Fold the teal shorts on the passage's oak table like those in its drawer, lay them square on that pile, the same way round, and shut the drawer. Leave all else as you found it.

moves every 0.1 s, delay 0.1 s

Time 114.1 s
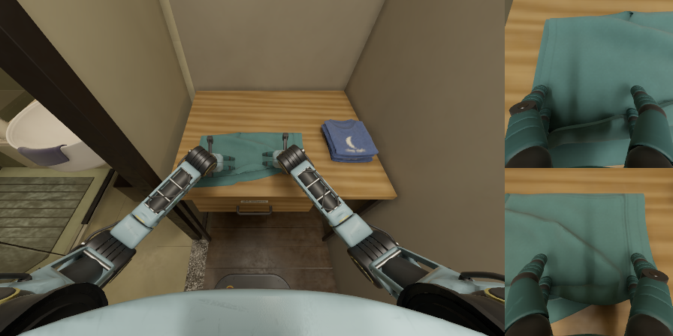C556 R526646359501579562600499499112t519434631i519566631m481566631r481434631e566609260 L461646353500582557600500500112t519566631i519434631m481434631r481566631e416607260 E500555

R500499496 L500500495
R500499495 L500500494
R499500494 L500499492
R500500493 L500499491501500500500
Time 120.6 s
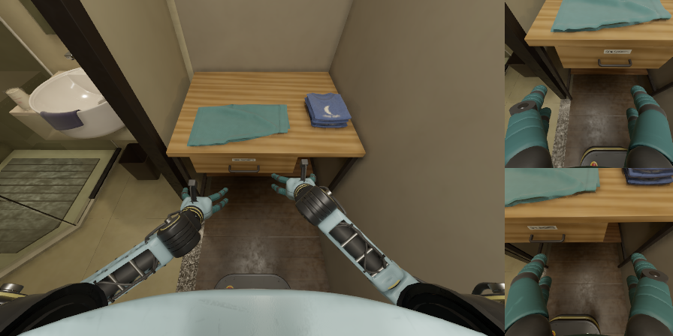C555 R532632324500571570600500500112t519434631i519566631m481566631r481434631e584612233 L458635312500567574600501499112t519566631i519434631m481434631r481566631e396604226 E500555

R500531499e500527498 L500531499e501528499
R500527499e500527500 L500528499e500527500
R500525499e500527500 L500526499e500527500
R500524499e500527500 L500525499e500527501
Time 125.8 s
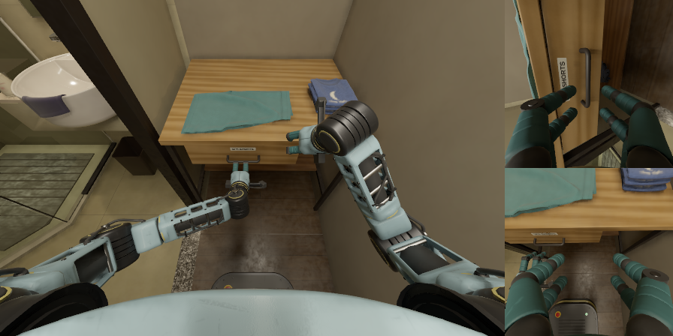C556 R534594331500582558600500499065t519459631i519541631m481541631r481459631e577603267 L486648346501550587500587450034t519525631i519475631m481475631r481525631e419605265 E500555

hold
L500500500
L500501502
L500503505
L500504508
L500506511
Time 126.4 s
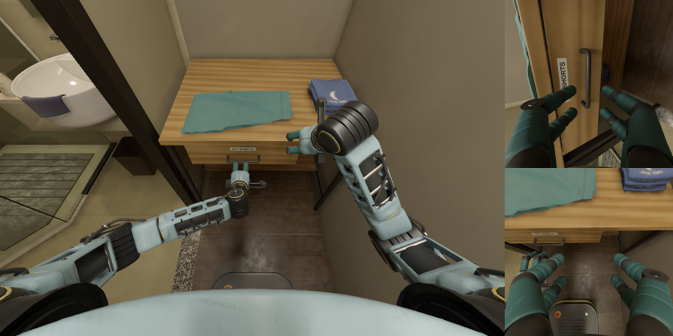C556 R534594331500582558600500499065t519459631i519541631m481541631r481459631e577603267 L486649347501550587500587450034t519525631i519475631m481475631r481525631e419605266 E500555

L500507513
L500508515
L501509517
L500509518
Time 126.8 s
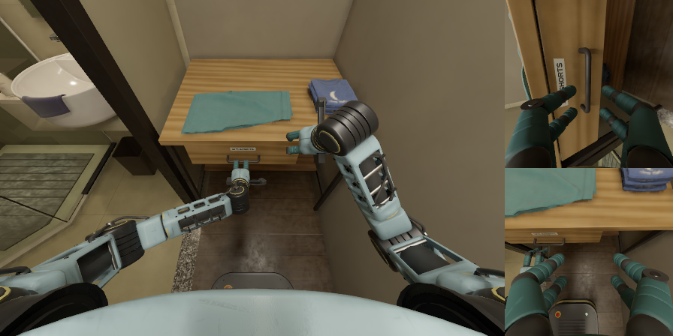C556 R534594331500582558600500499065t519459631i519541631m481541631r481459631e577603267 L487651352501550587500587450034t519525631i519475631m481475631r481525631e422605267 E500555

L501510519
L500510518
L500510518
L500508517
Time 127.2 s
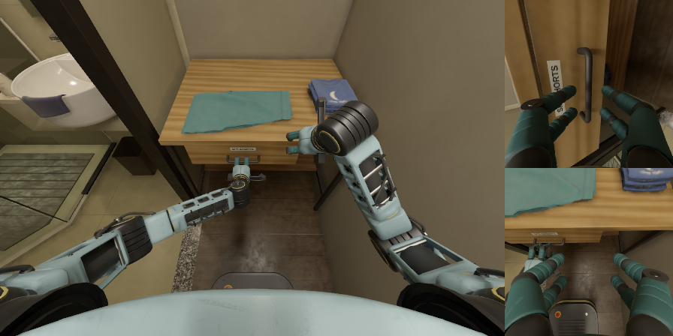C556 R534594331500582558600500499065t519459631i519541631m481541631r481459631e577603267 L487655359501550587500587450034t519525631i519475631m481475631r481525631e427604270 E500555

L501508515
L500507513
L500506511t500499500r500499500
L500504509t500492498i500511497m500511497r500488497
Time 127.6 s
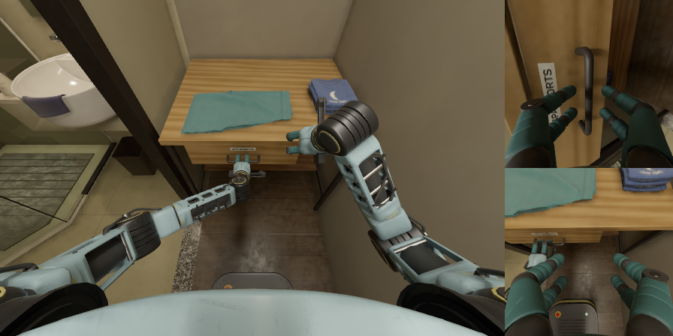C556 R534594331500582558600500499065t519459631i519541631m481541631r481459631e577603266 L487658364501550587500587450034t519525631i519475631m481475631r481525631e431603272 E500555

L500503506t500495500i500504500m500504500r500495500
Lt500496500i500504500m500504500
L500501502t500496499i500506499m500506499r500493498
Lt500485494i500523491m500523491r500477490
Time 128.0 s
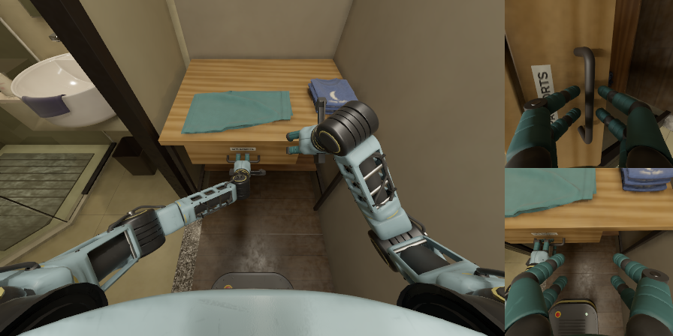C556 R534594331500582558600500499065t519459631i519541631m481541631r481459631e577603266 L487659366501550587500587450023t519519631i519480630m481480630r481519631e432603272 E500555

L499501502t500496501i500503501m500503501r500496501
Lt500500502i500500502m500500502r500501502
L500500501t500502504i500492504m500491504r500508504
L500500501t500497501i500494502
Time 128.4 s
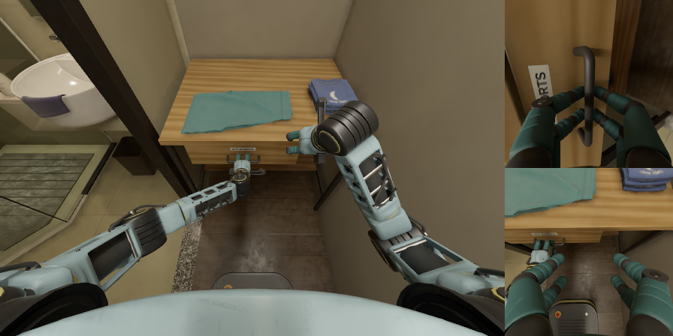C556 R534594331500582558600500499065t519459631i519541631m481541631r481459631e577603266 L487660367501550587500587450010t519514631i519488630m481488630r481511630e433603273 E500555

L500500502t500495500r500504501
Lt500494500
Lt500495500
Lt500496499i500502499m500502499r500497499
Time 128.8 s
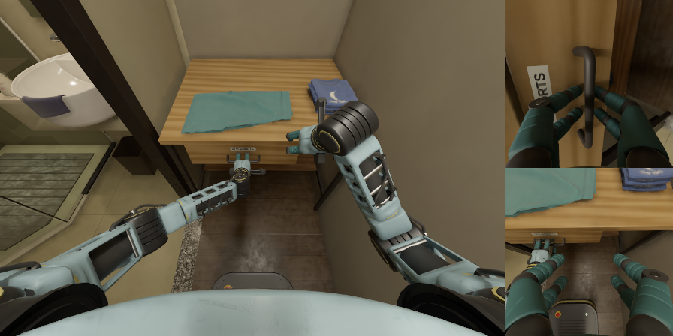C556 R534594331500582558600500499065t519459631i519541631m481541631r481459631e577603266 L487660368501550587500587450009t519508631i519483631m481483631r481516631e433603273 E500555

Lt500487493i500523490m500523490r500477490
Lt500498500i500505500m500505500r500495500
Lt500503501i500502501m500502501r500498501
Li500500502m500498503r500501503
